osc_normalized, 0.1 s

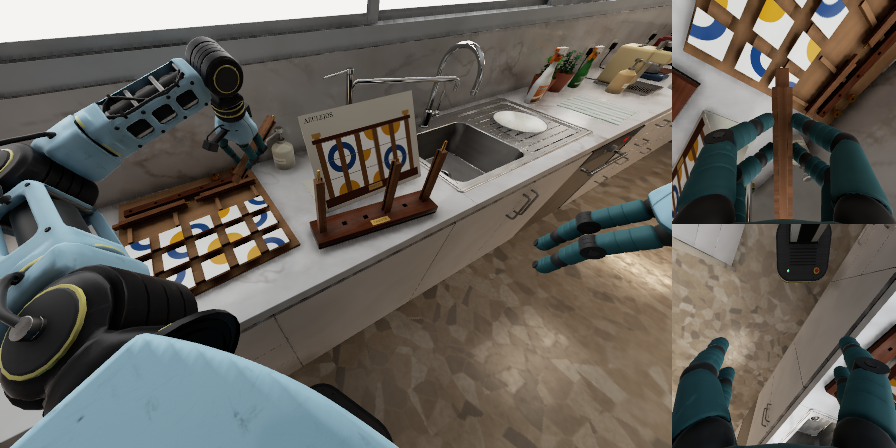R 380 -157 1243, 0 0 -100, 0 100 0, 112, tips 19 -66 131, 19 66 131, -19 66 131, -19 -66 131. L 437 505 1144, 19 26 -95, -16 96 23, 13, tips 19 13 130, 19 -16 131, -19 -14 130, -19 12 130. Base. Head 32 49. Camera 120 42 1467, 56 34 -75, 52 -85 0

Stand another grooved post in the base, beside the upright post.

[0.000, 0.000, 0.000, 0.000, 0.000, 0.000, -1.00, 0.000, 0.000, 0.000, 0.000, 0.000, 0.000, 0.000, 0.000, 0.000, 0.000, 0.000, 0.000, 0.100, -0.141, 0.033, 0.039, -0.078, 0.058, 1.00, 0.000, 0.000, 0.000, 0.000, 0.000, 0.000, 0.000, 0.000, 0.000, 0.000, 0.000, 0.000, 0.000, 0.000, 0.000, 0.000, 0.000]
